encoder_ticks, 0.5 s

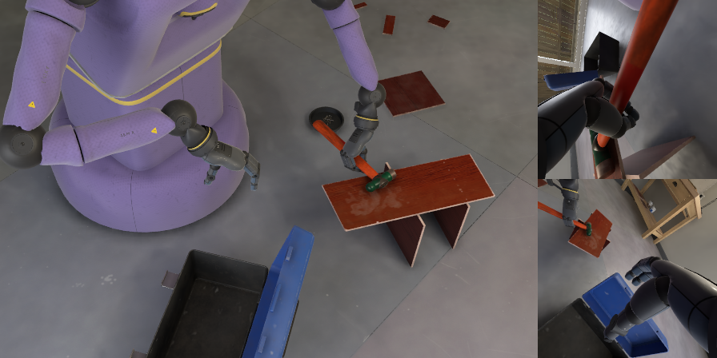R joints 53 52 -65 127 19 -59 32, 511 -168 465, 8 -9 -99, 77 64 0, 82, tips 17 -9 105, 26 88 107, 7 88 107. L joints 52 22 -61 32 120 -33 -157, 560 265 183, 48 6 -88, 19 97 16, 0, tips 17 -36 104, 26 -40 105, 7 -40 105. Torso joints 15. Camera 1210 -840 1622, -43 48 -76, 74 68 2
2649,2639,1314,3495,2261,1381,2413,82,17,-9,105,26,88,107,7,88,107,2640,2303,1351,2411,3419,1676,264,0,17,-36,104,26,-40,105,7,-40,105,15

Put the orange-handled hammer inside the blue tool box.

2655,2635,1310,3505,2262,1373,2404,72,16,-2,107,26,83,107,7,84,107,2637,2446,1331,2648,3448,1617,383,0,20,-57,94,26,-24,95,7,-32,101,16
